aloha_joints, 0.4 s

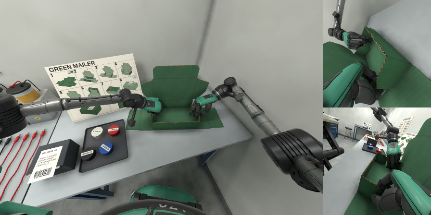R joints 58 20 -38 47 92 -101 -77, 504 -126 37, -36 18 -92, -12 97 23, 0, tips 18 40 122, 23 53 126, 5 49 123, -10 40 60, -21 45 99. L joints 77 54 -95 105 70 -30 -34, 514 109 26, 43 6 -90, -14 99 0, 0, tips 17 -41 122, 24 -54 126, 5 -50 123, -10 -43 56, -22 -42 51. Torso joints 259. Base. Head 8 42. Camera 129 11 510, 66 10 -75, 14 -99 -2
[1.344, 0.939, -1.660, 1.836, 1.219, -0.518, -0.596, 0.00, 0.017, -0.041, 0.122, 0.024, -0.054, 0.126, 0.005, -0.050, 0.123, -0.010, -0.043, 0.056, -0.022, -0.042, 0.051, 1.008, 0.343, -0.656, 0.824, 1.613, -1.763, -1.345, 0.00, 0.018, 0.040, 0.122, 0.023, 0.053, 0.126, 0.005, 0.049, 0.123, -0.010, 0.040, 0.060, -0.021, 0.045, 0.099, 0.259, 0.000, 0.000, 0.000, 0.140, 0.734]

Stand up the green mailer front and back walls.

[1.342, 0.933, -1.663, 1.824, 1.230, -0.519, -0.606, 0.00, 0.019, -0.076, 0.101, 0.020, -0.038, 0.120, 0.005, -0.033, 0.113, -0.011, -0.043, 0.056, -0.021, -0.041, 0.052, 0.968, 0.364, -0.664, 0.947, 1.582, -1.729, -1.368, 0.00, 0.020, 0.071, 0.105, 0.018, 0.030, 0.116, 0.005, 0.036, 0.115, -0.010, 0.040, 0.060, -0.018, 0.033, 0.088, 0.259, 0.000, 0.000, 0.000, 0.140, 0.734]
